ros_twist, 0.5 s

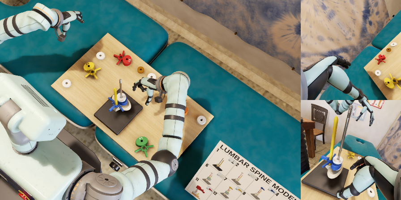R 471 -52 867, -42 8 -90, 20 98 0, 44, tips 13 -1 104, 13 75 105, 5 37 62. L 470 276 1007, 0 0 -100, -100 0 0, 81, tips 13 10 103, 18 -89 104, 3 -89 105. Camera -39 -423 2339, 33 21 -92, 62 -78 4

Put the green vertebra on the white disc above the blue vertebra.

right_twist: {linear: {x: -0.112, y: -0.158, z: -0.085}, angular: {x: 0.00, y: 0.01, z: 1.14}}
right_gripper: {position: 0.039}
right_thumb: {thumb_x: 0.000, thumb_y: 0.004, thumb_z: 0.000}
right_index: {index_x: -0.002, index_y: 0.000, index_z: 0.000}
right_middle: {middle_x: 0.000, middle_y: 0.000, middle_z: 0.000}
left_twist: {linear: {x: 0.000, y: -0.001, z: 0.000}, angular: {x: 0.00, y: 0.00, z: 0.00}}
left_gripper: {position: 0.081}
left_thumb: {thumb_x: 0.000, thumb_y: 0.000, thumb_z: 0.000}
left_index: {index_x: 0.000, index_y: 0.000, index_z: 0.000}
left_middle: {middle_x: 0.000, middle_y: 0.000, middle_z: 0.000}
